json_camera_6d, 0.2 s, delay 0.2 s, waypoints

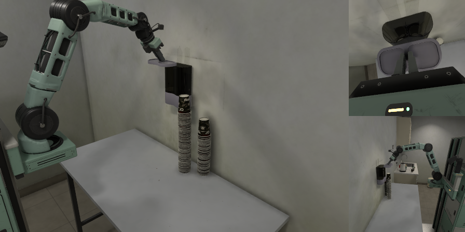R -67 -292 1301, 45 60 67, 66 28 -69, 9. Camera 841, 0 -92 -38
{"arm": {"position": [-0.067, -0.292, 1.301], "rotation": [0.600, -0.753, 0.270, 0.664, 0.280, -0.693], "gripper": 0.009}}

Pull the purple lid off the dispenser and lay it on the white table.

{"arm": {"position": [-0.123, -0.206, 1.294], "rotation": [0.603, -0.750, 0.274, 0.664, 0.280, -0.693], "gripper": 0.000}}
